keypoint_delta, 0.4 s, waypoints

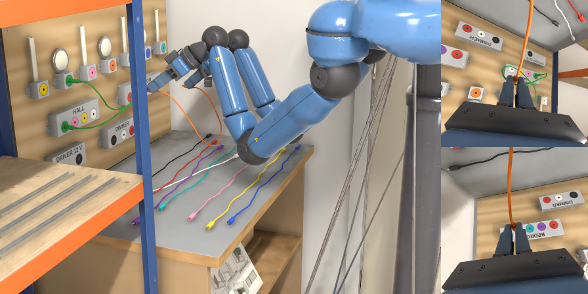R -108 453 2006, -70 66 29, -39 0 -92, 11. L -198 398 1727, -80 59 5, -6 0 -100, 11. Base. Camera 690, -1 32 95, 100 2 0

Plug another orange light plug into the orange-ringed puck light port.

R450509521496500490504500510 L510462518498493550505493527 B500500500
